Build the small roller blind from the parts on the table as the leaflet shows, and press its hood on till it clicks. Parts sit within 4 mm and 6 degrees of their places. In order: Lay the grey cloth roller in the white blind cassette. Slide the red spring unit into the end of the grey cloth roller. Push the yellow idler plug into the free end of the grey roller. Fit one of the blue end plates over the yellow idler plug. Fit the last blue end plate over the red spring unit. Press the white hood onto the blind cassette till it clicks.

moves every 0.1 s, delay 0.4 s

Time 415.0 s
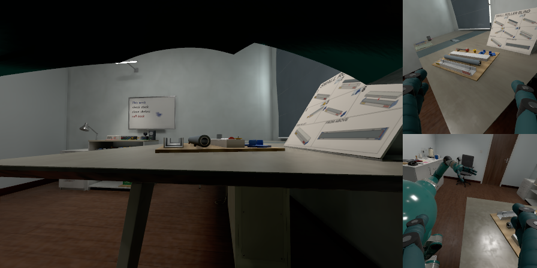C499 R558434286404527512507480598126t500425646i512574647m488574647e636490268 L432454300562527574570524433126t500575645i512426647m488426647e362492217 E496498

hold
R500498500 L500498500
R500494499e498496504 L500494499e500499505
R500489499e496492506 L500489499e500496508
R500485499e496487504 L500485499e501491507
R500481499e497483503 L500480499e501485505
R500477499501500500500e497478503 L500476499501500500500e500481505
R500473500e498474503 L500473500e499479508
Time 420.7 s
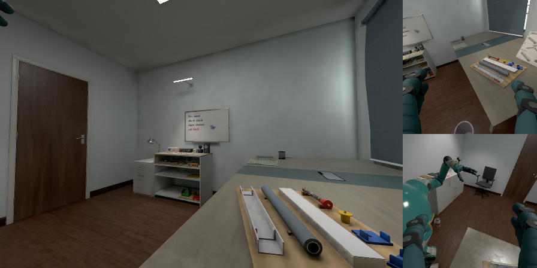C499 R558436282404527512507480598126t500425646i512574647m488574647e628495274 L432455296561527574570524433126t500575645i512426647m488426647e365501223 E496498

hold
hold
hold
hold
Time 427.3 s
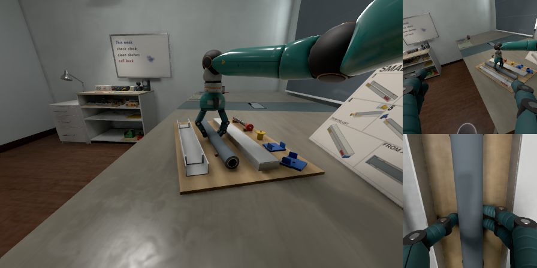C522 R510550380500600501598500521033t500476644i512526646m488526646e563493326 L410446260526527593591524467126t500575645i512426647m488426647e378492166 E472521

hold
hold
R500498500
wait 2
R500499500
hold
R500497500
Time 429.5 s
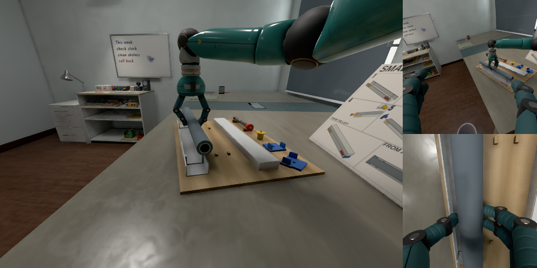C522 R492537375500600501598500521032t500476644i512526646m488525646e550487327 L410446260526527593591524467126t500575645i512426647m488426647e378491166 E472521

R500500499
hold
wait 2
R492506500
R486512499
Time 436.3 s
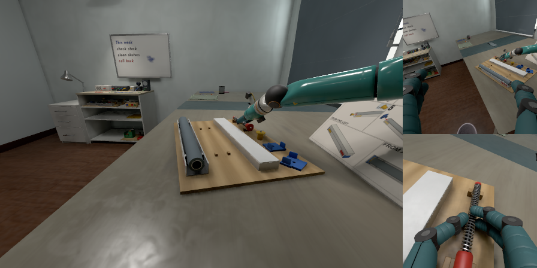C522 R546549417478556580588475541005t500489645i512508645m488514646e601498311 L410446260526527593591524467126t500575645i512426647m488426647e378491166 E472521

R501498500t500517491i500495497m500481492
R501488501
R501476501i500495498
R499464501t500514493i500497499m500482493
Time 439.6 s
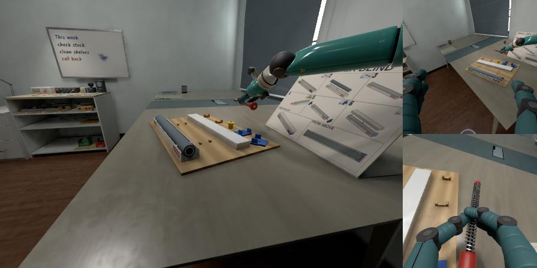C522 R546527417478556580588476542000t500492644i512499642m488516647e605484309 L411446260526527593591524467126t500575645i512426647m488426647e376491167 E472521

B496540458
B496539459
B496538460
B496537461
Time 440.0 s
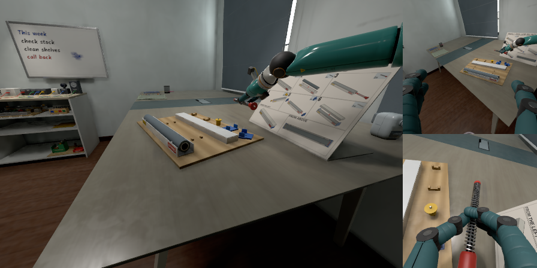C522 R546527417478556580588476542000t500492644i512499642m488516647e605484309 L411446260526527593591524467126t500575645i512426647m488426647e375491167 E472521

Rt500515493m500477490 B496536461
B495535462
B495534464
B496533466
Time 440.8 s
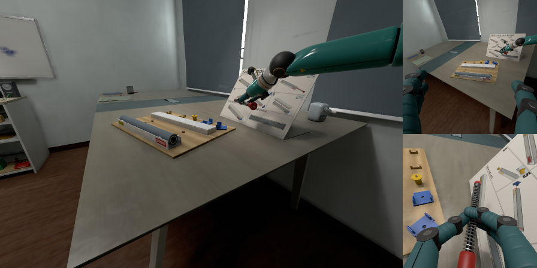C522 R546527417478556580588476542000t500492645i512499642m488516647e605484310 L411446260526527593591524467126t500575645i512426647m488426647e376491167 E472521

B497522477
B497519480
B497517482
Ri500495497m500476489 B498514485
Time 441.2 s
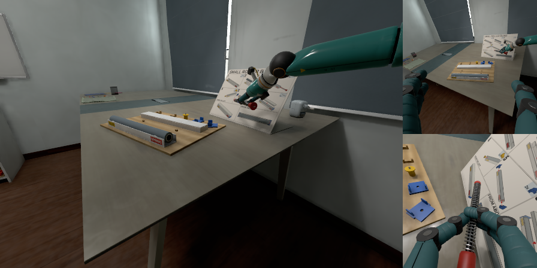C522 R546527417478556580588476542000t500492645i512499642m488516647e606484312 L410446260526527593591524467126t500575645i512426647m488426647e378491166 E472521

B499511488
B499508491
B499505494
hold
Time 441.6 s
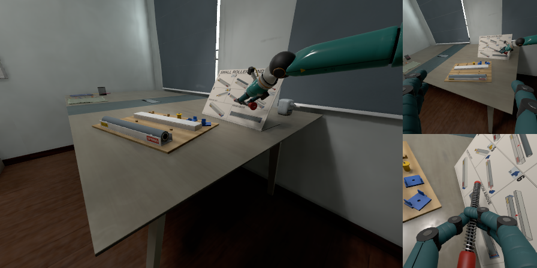C522 R546527417478556580588476541000t500492645i512499642m488516647e606484311 L410446260526527593591524467126t500575645i512426647m488426647e377491166 E472521

B501501496
B503501489
B506502479
B510502469
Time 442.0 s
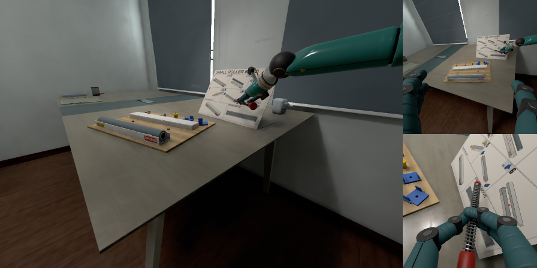C522 R546527417478556580588476541000t500492645i512499642m488516647e606484312 L410446260526527593591524467126t500575645i512426647m488426647e378491166 E472521

B513503460
B515503452
B517503444
B518504438
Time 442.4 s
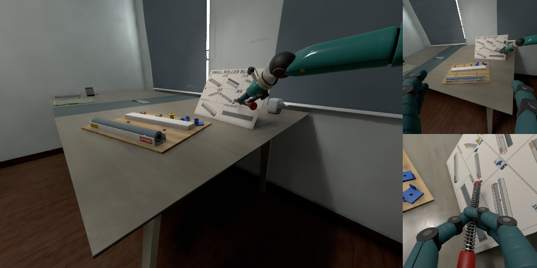C522 R546527417478556580588476541000t500492645i512499642m488516647e607484311 L411446260526527593591524467126t500575645i512426647m488426647e377491168 E472521

R501501501500500500500 B520504432
B522504427
Rt500514494i500496499 B523504424
Rt500508497i500501501m500481492 B524504421
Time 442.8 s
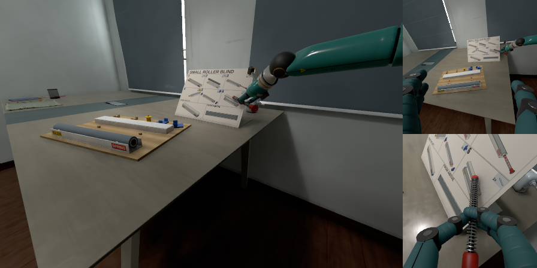C522 R546526417478556580588476542000t500492645i512499642m488516647e608484310 L410446260526527593591524467126t500575645i512426647m488426647e376491170 E473521

Rt500506498i500503502m500485494 B525505420
Rt500509496i500501500m500483493 B524505420
Rt500512495i500499499m500482492 B524504422
Rt500514493i500496498m500480491 B523504424
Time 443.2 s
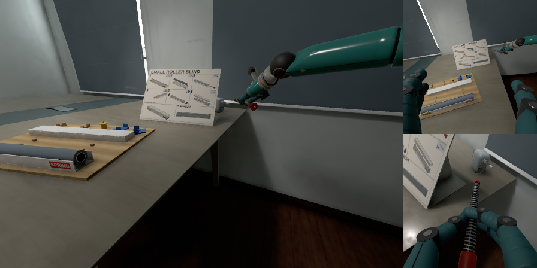C522 R546527417478556580588476542000t500492645i512499642m488516647e606484312 L410446260526527593591524467126t500575645i512426647m488426647e378491166 E472521

Rt500516492i500495497m500479490 B522504427
Rt500518491i500494497m500477489 B521504431
Rt500517491 B519504437
B517503445
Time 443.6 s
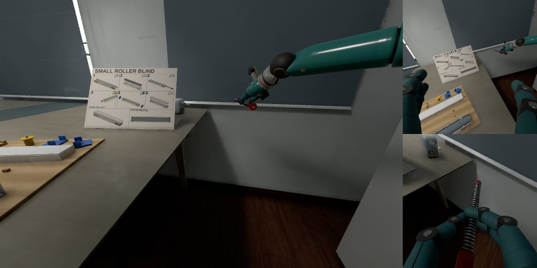C522 R546527417478556580588476542000t500490646i512500643m488515647e606484312 L410446260526527593591524467126t500575645i512426647m488426647e378491166 E473521

B515503452
B512503460
B509502468
B507501477
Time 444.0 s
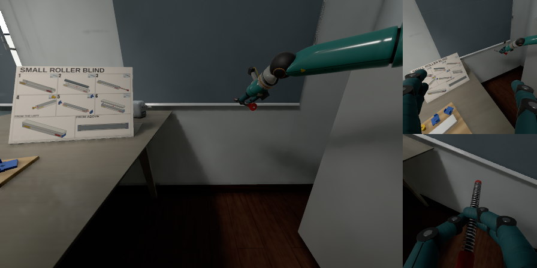C522 R546527417478556580588476542000t500491645i512498642m488515647e607484311 L410446260526527593591524467126t500575645i512426647m488426647e377491169 E472521

B504501487
hold
hold
hold
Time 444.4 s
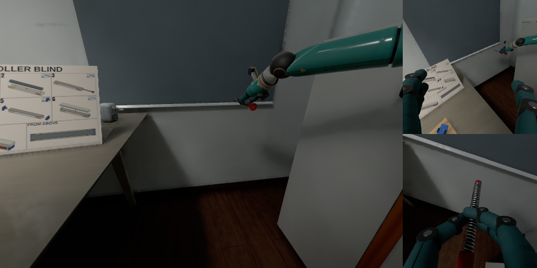C522 R546527417478556580588476542000t500491645i512498642m488515647e606484312 L410446260526527593591524467126t500575645i512426647m488426647e378491167 E472521

hold
hold
hold
hold
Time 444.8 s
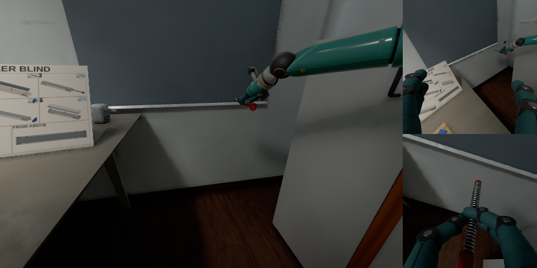C522 R546527417478556580588476542000t500491645i512498642m488515647e606484312 L410446260526527593591524467126t500575645i512426647m488426647e378491166 E472521

E504500
E522499
E550498
E583497
E613496
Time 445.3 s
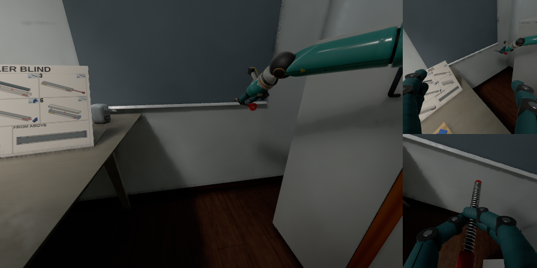C522 R547527417478556580588476541000t500491645i512498642m488515647e606484312 L411446261527527593591524467126t500575645i512426647m488426647e378491166 E473521

E635496
E648495
E650495
E641495
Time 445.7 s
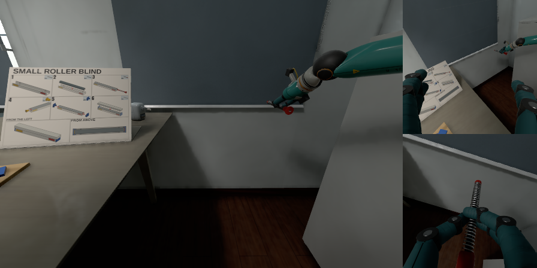C521 R601527395503556583596476514000t500491645i512498642m488515647e626485277 L425446286553527581577524441126t500575645i512426647m488426647e366492206 E490521

E621496
E592497
E558498
hold
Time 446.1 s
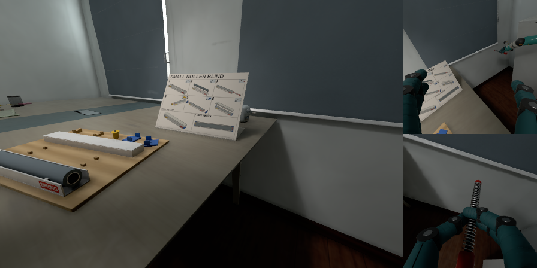C520 R676527315547556568588476460000t500491645i512498642m488515647e634485202 L469447318588527540534524409126t500575645i512426647m488426647e376492282 E522519

hold
Rt500516491i500496498
Rt500515491i500497498
Rt500516492i500496498m500476488
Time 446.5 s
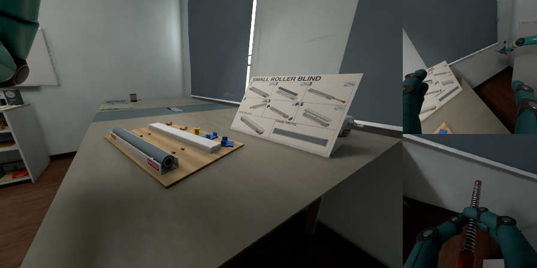C519 R697528242569556546567476429000t500491645i512498642m488515647e615485154 L506447324596527504497524403126t500575645i512426647m488426647e406492325 E545519

Rt500515492i500497498
R499500500t500516493i500496498
R488500505499497501500
R473501511497493501500
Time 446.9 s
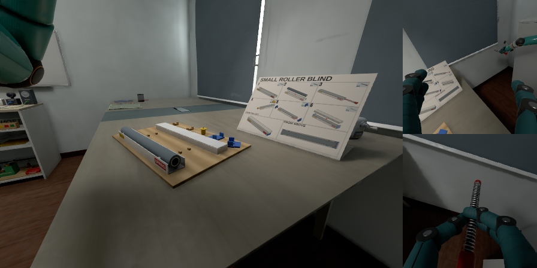C519 R697528238570556544565476428000t500491645i512498642m488515647e614485151 L509447323596527501495524403126t500575645i512426647m488426647e409492328 E546519

R460501517495489502500
R451502520494487503500
R447502522494486503500
R447503522495486502500
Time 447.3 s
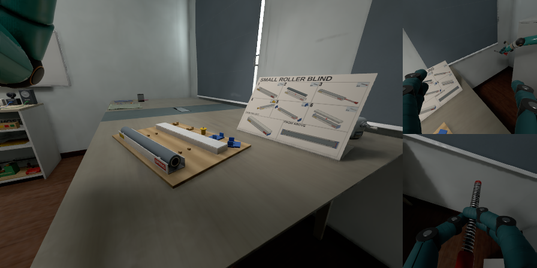C519 R691528240567558546569475432000t500491645i512498642m488515647e613484150 L509447323596527501495524403126t500575645i512426647m488426647e409492328 E546519

R447502522495485502500
R447502522495485502500
R447502522496485502500
R447503523497485502500
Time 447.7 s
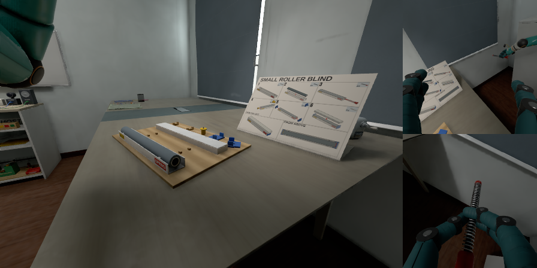C519 R672529248557564552580472447000t500491645i512498642m488515647e613482148 L509447323596527501495524403126t500575645i512426647m488426647e409492328 E546519

R447502523497484502500
R448502522497484502500
R447503522497485502500e505505516
R447503522498485501500e504509518
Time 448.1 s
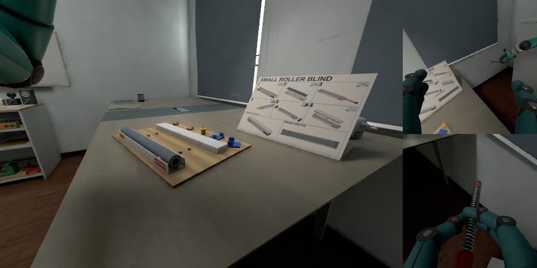C519 R648531258542569559590471468000t500491645i512498642m488515647e613482149 L509447323596527501495524403126t500575645i512426647m488426647e409492328 E546519

R447502523499484501500e503513520
R447503523499484501500e503514523
R447503522499485501500
R447502522500485501500
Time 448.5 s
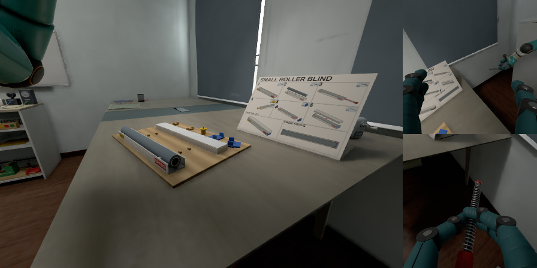C519 R621532269525572565596472494000t500491645i512498642m488515647e615486157 L509447323596527501495524403126t500575645i512426647m488426647e409492328 E546519

R448502522500484501500
R448502522501484501500
R447503522501484500500
R447503523502485500500
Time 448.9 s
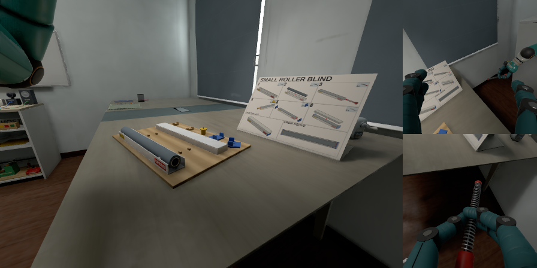C519 R600533277510573567595473514000t500491645i512498642m488515647e616491165 L509447323596527501495524403126t500575645i512426647m488426647e409493327 E546519

R448502523503485501500
R448503522503485501500
R447503522503485501500
R447503522503485501500
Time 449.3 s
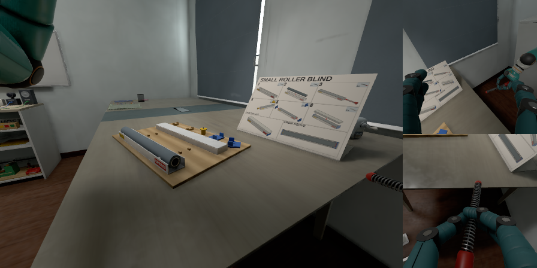C519 R573535288492572569588473539000t500491645i512498642m488515647e614500183 L509447323596527501495524403126t500575645i512426647m488426647e409493327 E546519

R447502523504485500500
R448502523505485500500
R447503522505485501500
R447503522505485501500
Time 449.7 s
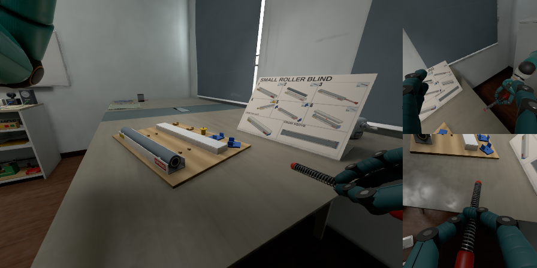C519 R552536297477570568579472555000t500491645i512498642m488515647e610505195 L509447323596527501495524403126t500575645i512426647m488426647e409492328 E546519

R447503522506486501500
R448503522506486501500
R455508519505488501500
R465514516504491501500
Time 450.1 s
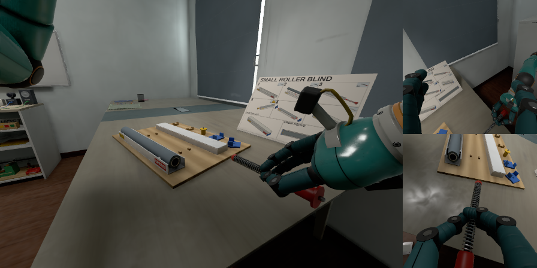C519 R528538307461565565564468570000t500491645i512498642m488515647e602510212 L509447323596527501495524403126t500575645i512426647m488426647e409492327 E546519

R477519511503495501500
R490521506
R497516502t500516493i500497499m500477489
R500506500500500500500t500510496i500501501m500482492
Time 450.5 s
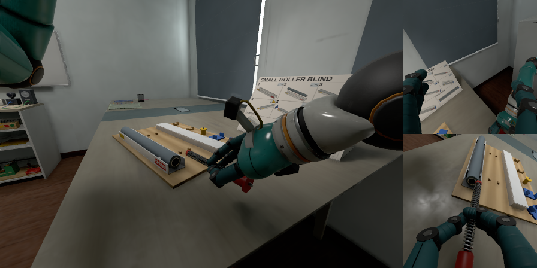C519 R507541315448559561550463578000t500491645i512498642m488515647e591512226 L509447323596527501495524403126t500575645i512426647m488426647e409492327 E546519

Rt500507497i500504502m500486494
Rt500507497
Rm500486495
R500501501
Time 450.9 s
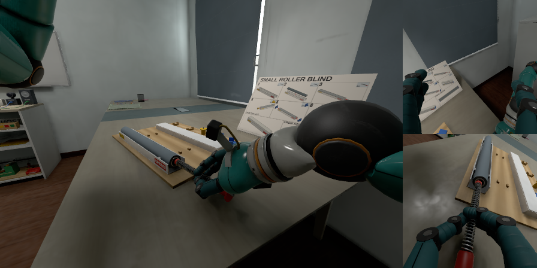C519 R502548318446558561548462579000t500491646i512498642m488515647e585516228 L509447323596527501495524403126t500575645i512426647m488426647e409493327 E546519

R499504503499501499500
R497505505
R495504507
R490502511
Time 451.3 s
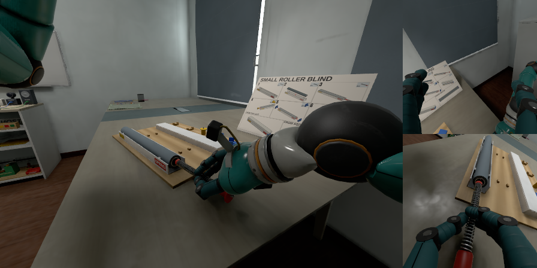C519 R502548318446558561548462579001t500490646i512501643m488515647e585515228 L509447323596527501495524403126t500575645i512426647m488426647e409493327 E546519

R486501514
R482500518t500510496i500499500m500485494
R479500521t500512495i500497499m500483493
R479501520500501500500t500514493i500496498m500482492
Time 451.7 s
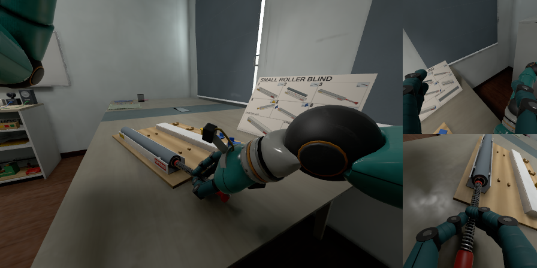C519 R500550320447559561548462579001t500490646i512501644m488515647e583516230 L509447323596527501495524403126t500575645i512426647m488426647e409493327 E546519

R483502516t500513494m500484493
R490501510500500500500t500505498i500499500m500493498
Rt500499500i500502501m500501500
Rt500497500i500503501m500502500
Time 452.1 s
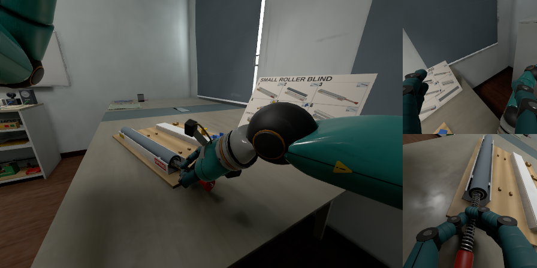C519 R491550330447559561549462579000t500490646i512500643m488515647e572514239 L509447323596527501495524403126t500575645i512426647m488426647e409493327 E546519

Rt500497500i500505501m500503500
Rt500496500i500505501m500503500
R500501500t500492500i500513502m500507500
Ri500513502m500504500
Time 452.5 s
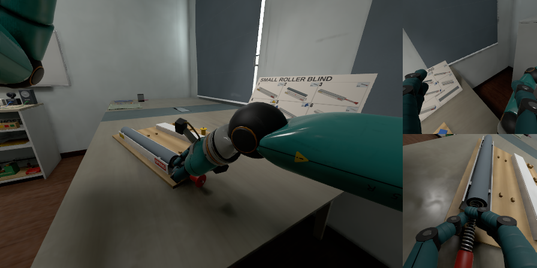C519 R489551332447559561549462579004t500488646i512501644m488517647e569514241 L509447323596527501495524403126t500575645i512426647m488426647e409493327 E546519

Ri500511501m500500499
Ri500506501m500497500
Ri500504501m500497500
hold
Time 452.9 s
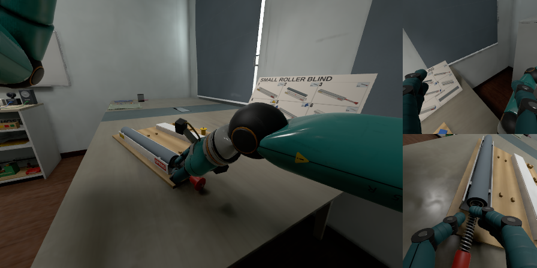C519 R489551332447559561549462579019t500481646i512512645m488522647e569514241 L509447323596527501495524403126t500575645i512426647m488426647e409493327 E546519

hold
R504488496 L493507506492495504500t500493500i500507500m500507500
R508477492499501500500t500497500i500504500m500503500 L485516514483489508500t500488500i500512500m500512500
R513472487496505502500t500490500i500510500m500510500 L480521519478484510500t500489500i500511500m500511500
R516473483492511504500 L477525522474480511500t500491500i500511500m500511500
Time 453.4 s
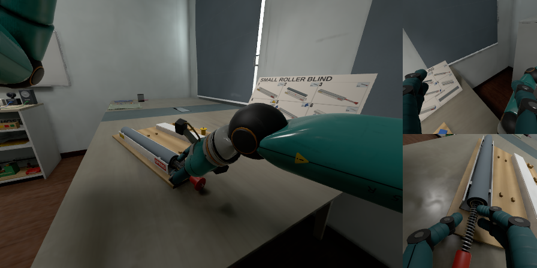C519 R489551332447559561549462579022t500480646i512519647m488519647e569514241 L509447323596527501495524403126t500575645i512426647m488426647e409493327 E546519

R521487479486519506500 L475526523473477511500t500493500i500511500m500511500
R524503477482525508500 L475527523474476510500t500494500i500511500m500511500
R522517479483525508500 L475527523475475509500t500494500i500511500m500511500
R517524483487521507500 L475527523476473508500t500494500i500511500m500511500
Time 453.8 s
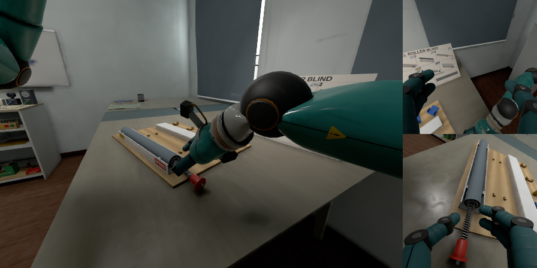C519 R494540327451561562556469576037t500472646i512526647m488526647e576512239 L500456331590541512516493402106t500562646i512439647m488439647e403493323 E546519

R509518490493512504500 L476527524477471507500t500493500i500511500m500511500
R503506497498504501500 L476526523479470506500t500492500i500511500m500511500
L476527523481469505500t500491500i500512500m500512500
L476527524482468504500t500491500i500512500m500512500
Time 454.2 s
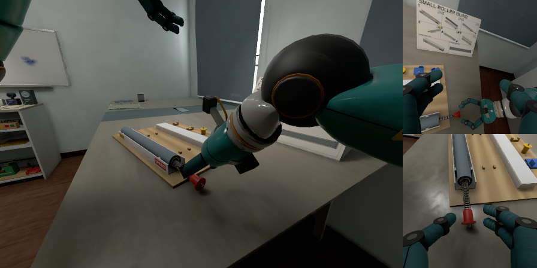C519 R503545318465571561582493556042t500470646i512529647m488529647e577520231 L488469342577559524553462424085t500555646i512453647m488453647e397492318 E546519

L476527524483467503500t500491500i500512500m500512500
L476527523485466502500t500491500i500506500m500506500
L476527523487465502500t500489500i500505500m500505500
L476528523489465501500t500488500
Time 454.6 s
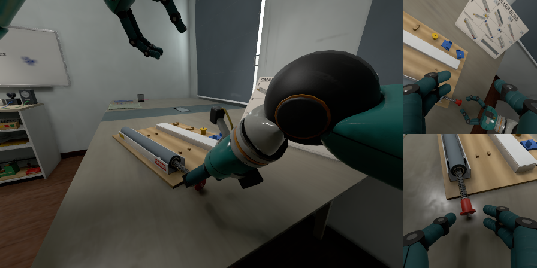C519 R504547317466572561585495553042t500470646i512529647m488529647e577521230 L477481352558573536581450470061t500545646i512466647m488466647e392491314 E546519

L476528524491464500500t500496499i500505499m500505499
L476528524493464499500t500485495i500513496m500513496
L477527524495463499500t500495499i500502499m500502499
L477528524497463499500t500487497i500506498m500506498
